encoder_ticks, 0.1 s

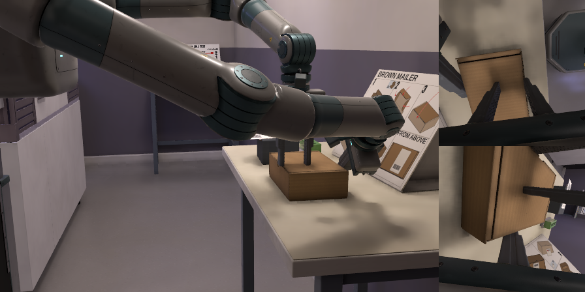R joints 61 9 -63 46 -75 64 13, 741 76 46, -4 79 -62, -3 62 79, 0. L joints 94 18 -115 90 -86 66 -17, 623 62 78, -1 0 -100, -100 -4 1, 52. Torso joints 827. Base. Camera 375 -1050 350, 6 98 -20, 100 -7 -2
2737,2152,1330,2570,1195,2775,2199,0,3115,2251,738,3073,1071,2801,1854,52,827,0,0,2048

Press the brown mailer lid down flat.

2737,2152,1330,2569,1196,2775,2199,0,3112,2249,739,3067,1078,2803,1848,52,827,0,0,2048
